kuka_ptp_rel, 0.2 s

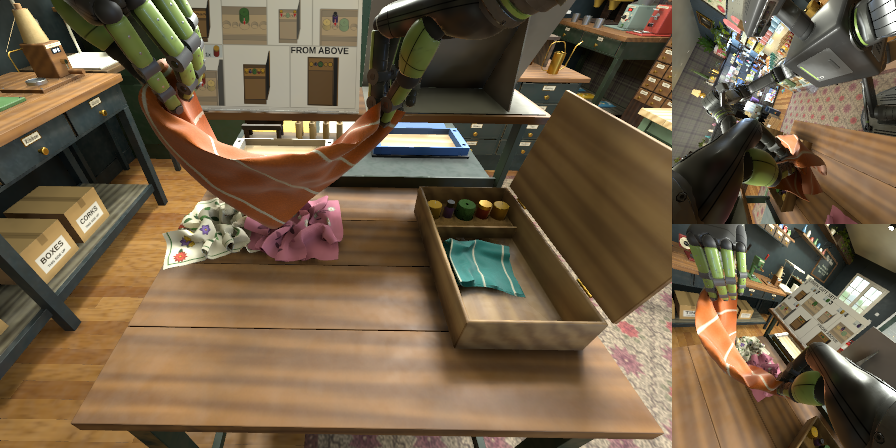R joints 128 42 -88 104 104 -64 39, 447 -38 412, 9 22 -97, 81 55 20, 0, tips 12 45 125, 21 51 126, 2 52 127, -13 47 122, -28 49 109. L joints 122 43 -83 73 150 -99 -78, 419 172 437, 20 -30 -93, 60 79 -13, 0, tips 16 -39 125, 21 -52 126, 2 -47 125, -13 -47 121, -28 -49 109. Torso joints 356. Base. Head 0 40. Camera 108 14 538, 76 -1 -65, 0 -100 1

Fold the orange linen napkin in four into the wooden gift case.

R: PTP_REL {A1 3.06, A2 -2.87, A3 -0.31, A4 -3.96, A5 -0.45, A6 -3.44, A7 -6.25}
L: PTP_REL {A1 0.19, A2 0.88, A3 -0.49, A4 0.44, A5 -0.38, A6 1.29, A7 3.02}
